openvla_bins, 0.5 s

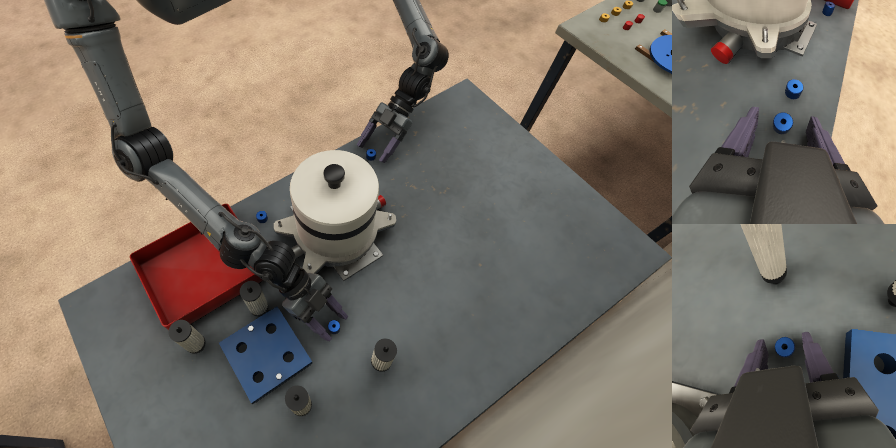R -7 226 983, 57 71 41, -60 70 -38, 50. L 102 -204 1216, -52 81 26, -75 -58 33, 70. Base. Camera 994, -1 -48 -88

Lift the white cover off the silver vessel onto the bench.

113 109 95 128 131 133 137 125 115 70 124 121 124 189 128 128 128
